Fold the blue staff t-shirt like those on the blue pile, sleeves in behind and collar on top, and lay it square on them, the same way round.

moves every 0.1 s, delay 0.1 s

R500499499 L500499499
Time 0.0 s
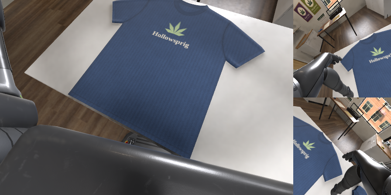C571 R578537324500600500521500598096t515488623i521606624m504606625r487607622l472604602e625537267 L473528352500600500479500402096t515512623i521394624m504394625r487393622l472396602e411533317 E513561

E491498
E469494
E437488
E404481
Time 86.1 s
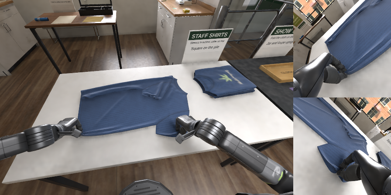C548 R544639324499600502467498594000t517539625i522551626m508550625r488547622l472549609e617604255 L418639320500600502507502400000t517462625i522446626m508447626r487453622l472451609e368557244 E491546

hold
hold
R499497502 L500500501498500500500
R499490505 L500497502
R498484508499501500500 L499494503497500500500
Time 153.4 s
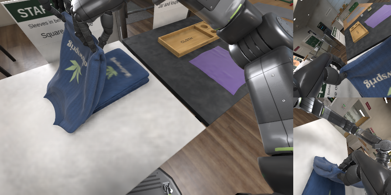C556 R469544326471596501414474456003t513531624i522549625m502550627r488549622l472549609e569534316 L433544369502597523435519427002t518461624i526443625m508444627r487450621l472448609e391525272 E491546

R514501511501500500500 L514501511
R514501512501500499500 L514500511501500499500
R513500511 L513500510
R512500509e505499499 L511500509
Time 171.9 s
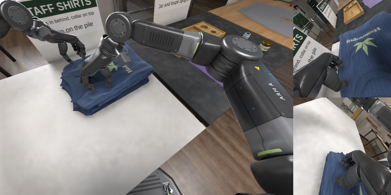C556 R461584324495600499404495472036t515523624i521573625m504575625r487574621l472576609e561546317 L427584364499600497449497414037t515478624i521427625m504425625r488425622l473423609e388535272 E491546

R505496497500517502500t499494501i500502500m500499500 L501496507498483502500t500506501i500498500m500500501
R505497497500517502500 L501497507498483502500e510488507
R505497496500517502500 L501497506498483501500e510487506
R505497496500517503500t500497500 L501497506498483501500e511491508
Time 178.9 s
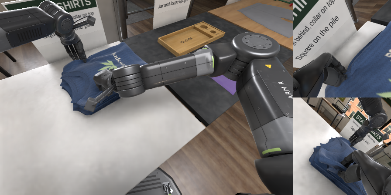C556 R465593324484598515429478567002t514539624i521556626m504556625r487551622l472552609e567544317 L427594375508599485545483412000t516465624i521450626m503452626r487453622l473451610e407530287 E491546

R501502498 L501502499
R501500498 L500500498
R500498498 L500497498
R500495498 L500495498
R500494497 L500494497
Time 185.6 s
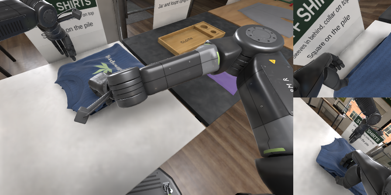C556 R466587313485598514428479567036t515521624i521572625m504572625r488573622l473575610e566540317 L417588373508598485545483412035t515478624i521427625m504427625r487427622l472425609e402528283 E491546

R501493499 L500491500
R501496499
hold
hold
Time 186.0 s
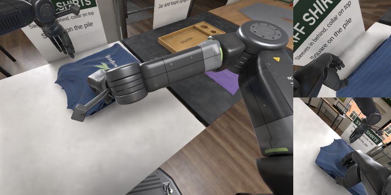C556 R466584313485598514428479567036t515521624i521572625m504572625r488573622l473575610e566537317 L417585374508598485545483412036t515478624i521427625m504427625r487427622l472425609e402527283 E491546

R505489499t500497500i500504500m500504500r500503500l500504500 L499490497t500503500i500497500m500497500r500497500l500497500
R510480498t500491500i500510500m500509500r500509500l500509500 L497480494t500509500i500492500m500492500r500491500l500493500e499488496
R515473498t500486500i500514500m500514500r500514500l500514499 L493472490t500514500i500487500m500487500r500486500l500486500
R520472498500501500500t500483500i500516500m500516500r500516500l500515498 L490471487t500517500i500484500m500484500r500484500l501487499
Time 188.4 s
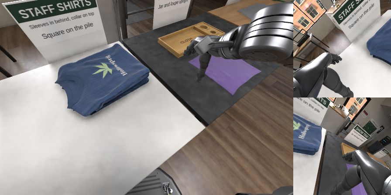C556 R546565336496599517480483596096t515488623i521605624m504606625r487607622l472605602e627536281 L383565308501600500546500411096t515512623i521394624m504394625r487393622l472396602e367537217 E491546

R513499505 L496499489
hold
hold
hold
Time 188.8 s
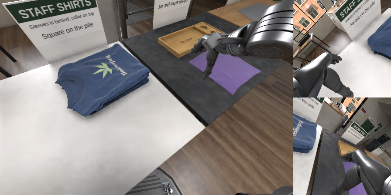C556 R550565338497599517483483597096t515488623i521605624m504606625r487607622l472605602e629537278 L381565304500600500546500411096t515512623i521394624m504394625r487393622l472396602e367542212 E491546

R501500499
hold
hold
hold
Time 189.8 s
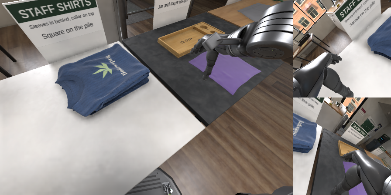C556 R550565338497599517483483597096t515488623i521605624m504606625r487607622l472605602e629537278 L381565304500600500546500411096t515512623i521394624m504394625r487393622l472396602e367542212 E491546

hold
hold
hold
hold
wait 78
done
